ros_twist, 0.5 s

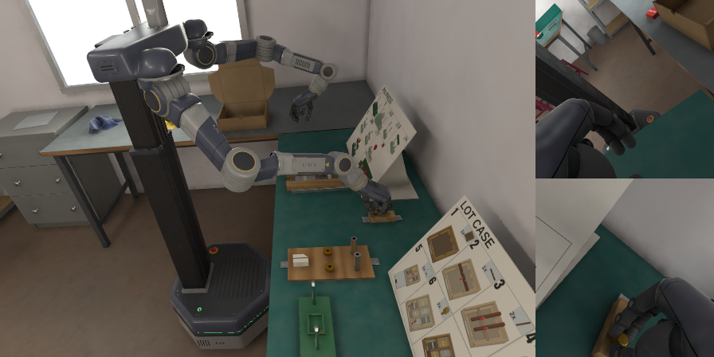R 666 -236 38, 4 0 -100, 100 0 4, 5, tips 15 36 124, 24 54 125, 6 57 125, -10 40 62, -21 40 56. L 452 291 141, -4 0 -100, 100 0 -4, 28, tips 15 -25 124, 24 -67 125, 6 -68 125, -10 -40 66, -22 -39 60. Base. Camera 441 -1094 782, -11 82 -56, 99 5 -12

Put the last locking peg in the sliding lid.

right_twist: {linear: {x: 0.000, y: -0.001, z: 0.024}, angular: {x: 0.00, y: 0.00, z: 0.00}}
right_gripper: {position: 0.000}
right_thumb: {thumb_x: 0.000, thumb_y: 0.000, thumb_z: 0.000}
right_index: {index_x: 0.000, index_y: 0.000, index_z: 0.000}
right_middle: {middle_x: 0.000, middle_y: 0.000, middle_z: 0.000}
right_ring: {ring_x: 0.000, ring_y: 0.002, ring_z: -0.007}
right_little: {little_x: -0.001, little_y: 0.000, little_z: -0.006}
left_twist: {linear: {x: 0.000, y: 0.000, z: 0.000}, angular: {x: 0.00, y: 0.00, z: 0.00}}
left_gripper: {position: 0.028}
left_thumb: {thumb_x: 0.000, thumb_y: 0.000, thumb_z: 0.000}
left_index: {index_x: 0.000, index_y: 0.000, index_z: 0.000}
left_middle: {middle_x: 0.000, middle_y: 0.000, middle_z: 0.000}
left_ring: {ring_x: 0.000, ring_y: 0.000, ring_z: 0.000}
left_little: {little_x: 0.000, little_y: 0.000, little_z: 0.000}
cmd_vel: {linear: {x: 0.000, y: 0.000}, angular: {z: 0.000}}
